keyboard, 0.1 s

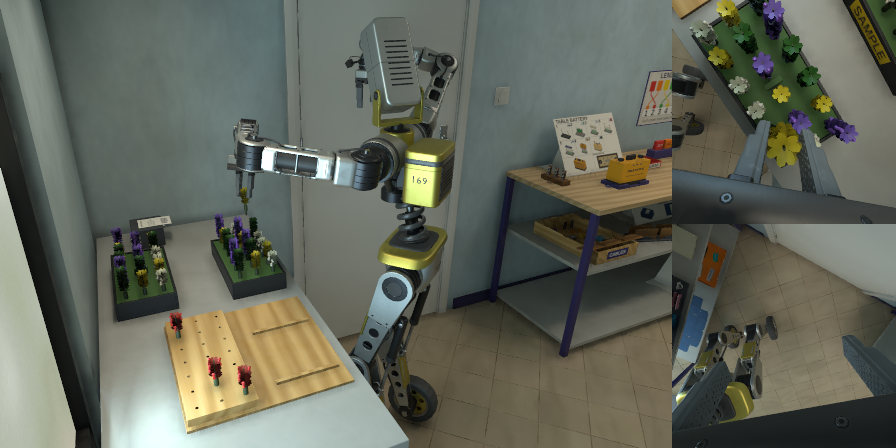R 115 364 1923, 0 100 0, 45 0 89, 110. L -299 588 1538, -9 96 -25, -93 1 36, 28. Base. Camera 839, 0 41 91, 100 0 0

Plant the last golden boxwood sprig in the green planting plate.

L> a1 f7 w21 x28
